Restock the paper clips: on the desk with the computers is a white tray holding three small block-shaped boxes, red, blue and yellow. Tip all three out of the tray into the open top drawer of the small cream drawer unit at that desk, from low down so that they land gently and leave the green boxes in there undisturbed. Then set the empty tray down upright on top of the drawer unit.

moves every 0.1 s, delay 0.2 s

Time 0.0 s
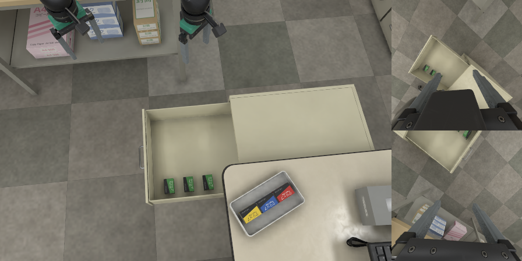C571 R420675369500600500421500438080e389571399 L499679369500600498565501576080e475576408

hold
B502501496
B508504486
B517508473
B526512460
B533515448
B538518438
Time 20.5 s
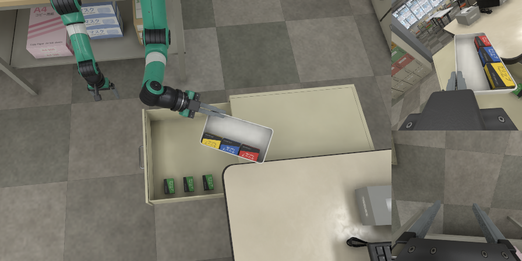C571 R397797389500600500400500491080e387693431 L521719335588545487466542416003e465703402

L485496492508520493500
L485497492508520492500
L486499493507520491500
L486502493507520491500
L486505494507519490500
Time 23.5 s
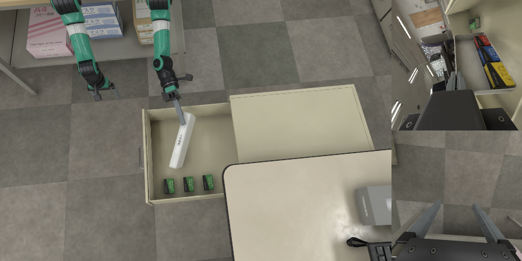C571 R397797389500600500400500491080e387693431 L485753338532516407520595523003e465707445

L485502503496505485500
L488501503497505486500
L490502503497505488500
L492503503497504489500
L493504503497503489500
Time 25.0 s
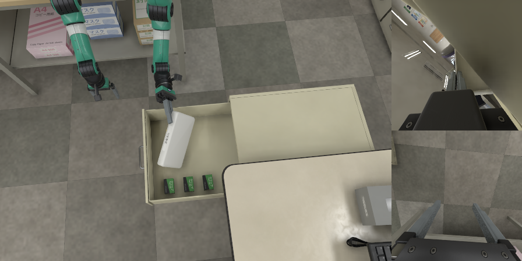C571 R397797389500600500400500491080e387693431 L474756341521496402558581510003e466708436

L517467495499492513500
L528463494495487518500
L539464495492482521500
L545468499489479522500
L549474505488477523500
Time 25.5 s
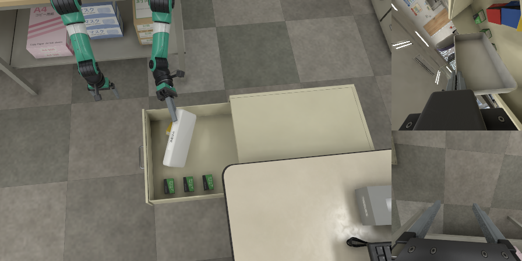C571 R397797389500600500400500491080e387693431 L483744339535500406540591514003e467707445

L551477511487476523500
L551480516486475522500
L551482519486476522500
L550484521485476521500
L550486523485476522500
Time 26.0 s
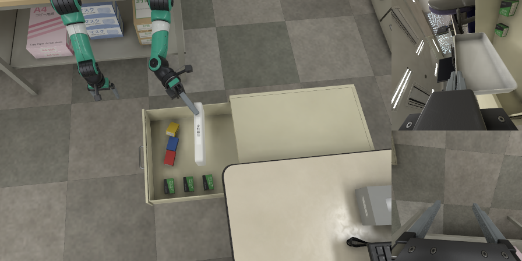C571 R397797389500600500400500491080e387693431 L504734344564501423504600504003e466707446

L549488522484476521500
L548490520483477521500
L548493517482477521500
L548496515481478521500
L548499513480478520500
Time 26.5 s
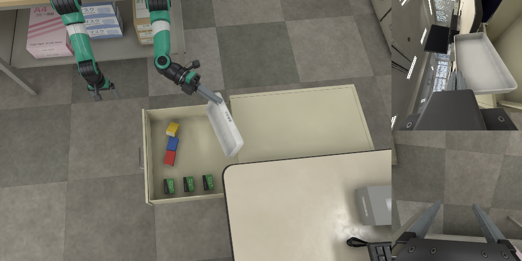C571 R397797389500600500400500491080e387693431 L525729352584510447475594478003e463707442

L547501511479479520500
L546504509478479519500
L546506507478479519500
L546510506478480519500
L546513504477480518500
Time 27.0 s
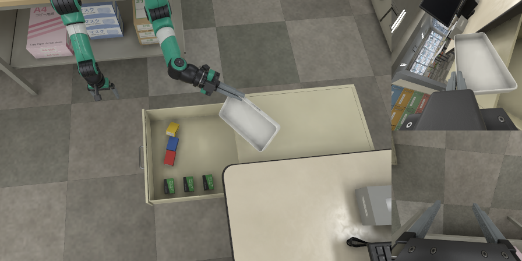C571 R397797389500600500400500491080e387693431 L544730356592523470463573442003e465708431

L545517504476480518500
L544520504476480518500
L542523504476480517500
L541525504476480517500
L539528503476480517500
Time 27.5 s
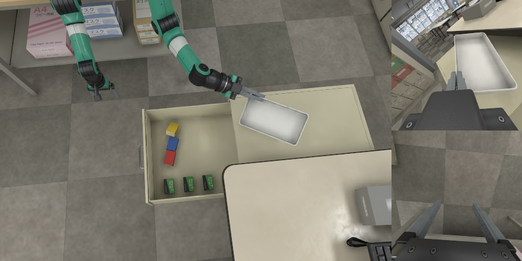C571 R397797389500600500400500491080e387693431 L563737358590540485469538413003e473707417

L536531503477481516500
L530532503480483513500
L523532502484487511500
L513529502490492507500
L506526501
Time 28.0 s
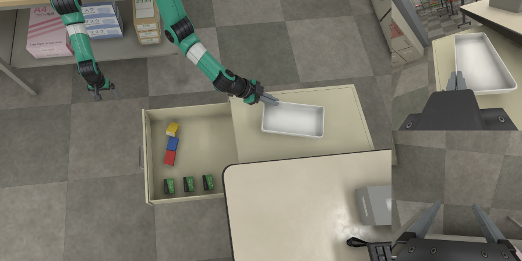C571 R397797389500600500400500491080e387693431 L578749359583555493489504401003e486701407

L501520501
L500515500
L500509500
L500506500
hold
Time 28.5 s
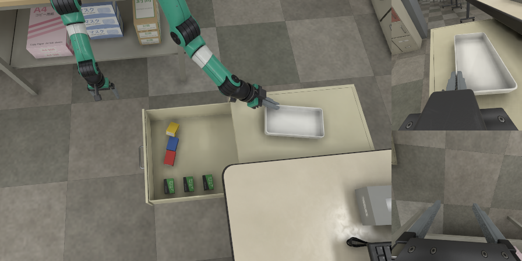C571 R397797389500600500400500491080e387693431 L579757359581558493492499400003e489699404

hold
hold
L500500500
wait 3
L500500500500500500523
hold
hold
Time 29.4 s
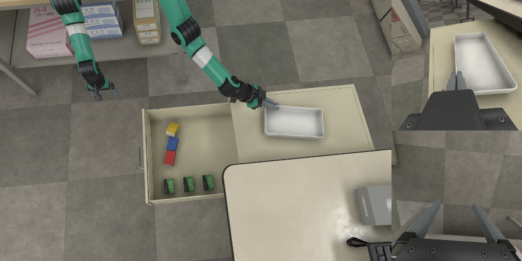C571 R397797389500600500400500491080e387693431 L579758359582557493492500400003e490699404

hold
hold
L497495500
L493489500
L486478501
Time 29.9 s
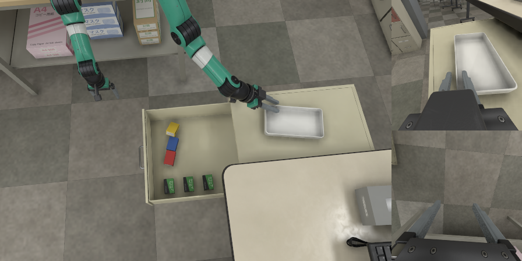C571 R397797389500600500400500491080e387693431 L579758359582557493492500400026e489699404

L479469501500500500540
L471463502500500500540
L466462503500500500540
L465467503501499500537
L469475503
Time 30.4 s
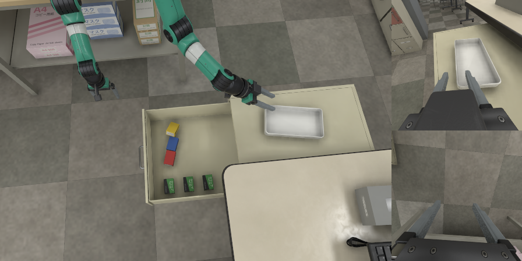C571 R397797389500600500400500491080e387693431 L570745360582557493492499400057e481704411

L479484502
L489492501500500500500
hold
hold
hold
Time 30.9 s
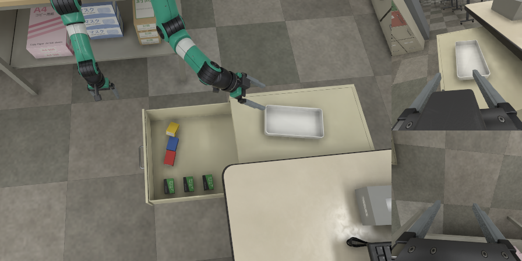C571 R397797389500600500400500491080e387693431 L561738360581558493492500400079e476706414

hold
hold
hold
hold
hold
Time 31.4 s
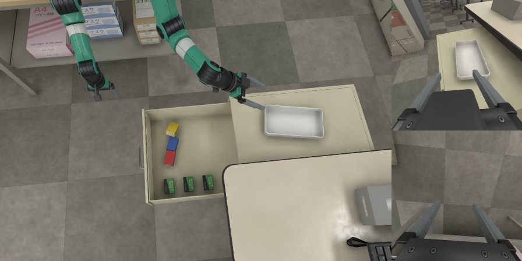C571 R397797389500600500400500491080e387693431 L561738360581558493492500400079e476706414

hold
hold
hold
hold
hold
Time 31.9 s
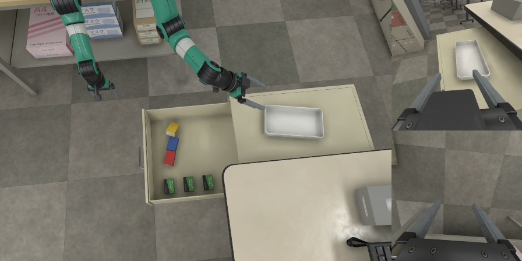C571 R397797389500600500400500491080e387693431 L561738360581558493492500400079e476706414

done
